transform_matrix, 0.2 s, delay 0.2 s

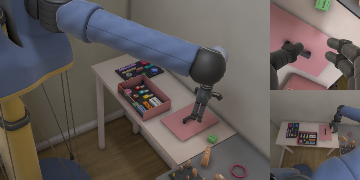R 619 -570 133, -1 0 -100, -93 -37 1, 44, tips 0 -34 176, 15 32 178, -15 32 178. Camera -453 -1245 1325, 51 56 -65, 76 -65 4
matrix: 0.368 -0.930 -0.009 0.619 -0.930 -0.368 0.004 -0.570 -0.007 0.007 -1.000 0.133; gripper: 0.044; thumb: 0.000 -0.034 0.176; index: 0.015 0.032 0.178; middle: -0.015 0.032 0.178

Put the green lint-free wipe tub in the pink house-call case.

matrix: 0.219 -0.976 -0.004 0.638 -0.976 -0.219 -0.006 -0.659 0.005 0.005 -1.000 0.094; index: 0.015 0.033 0.178
